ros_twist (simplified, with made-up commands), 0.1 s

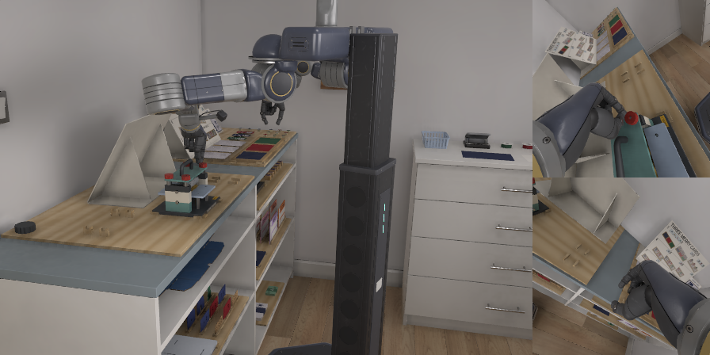R 388 -300 213, -1 0 -100, 94 34 -1, 17, tips 15 25 124, 15 69 125, 6 43 74, -10 40 66, -22 39 60. L 414 108 137, 2 -1 -100, -46 89 -1, 0, tips 11 -47 117, 18 -52 125, 7 -45 63, -10 -43 56, -22 -41 51. Base. Camera -665 1453 569, 50 -82 -27, -85 -53 1

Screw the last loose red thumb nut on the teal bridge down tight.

right_twist: {linear: {x: 0.000, y: 0.000, z: 0.000}, angular: {x: 0.00, y: 0.00, z: 0.00}}
right_gripper: {position: 0.016}
right_thumb: {thumb_x: 0.000, thumb_y: 0.000, thumb_z: 0.000}
right_index: {index_x: 0.000, index_y: 0.000, index_z: 0.000}
right_middle: {middle_x: 0.000, middle_y: 0.000, middle_z: 0.000}
right_ring: {ring_x: 0.000, ring_y: 0.000, ring_z: 0.000}
right_little: {little_x: 0.000, little_y: 0.000, little_z: 0.000}
left_twist: {linear: {x: 0.000, y: 0.000, z: 0.000}, angular: {x: 0.00, y: 0.00, z: 0.00}}
left_gripper: {position: 0.014}
left_thumb: {thumb_x: -0.004, thumb_y: 0.096, thumb_z: 0.005}
left_index: {index_x: -0.017, index_y: -0.140, index_z: 0.011}
left_middle: {middle_x: -0.002, middle_y: -0.010, middle_z: 0.044}
left_ring: {ring_x: 0.000, ring_y: 0.023, ring_z: 0.024}
left_little: {little_x: -0.001, little_y: 0.000, little_z: 0.022}
cmd_vel: {linear: {x: 0.000, y: 0.000}, angular: {z: 0.00}}
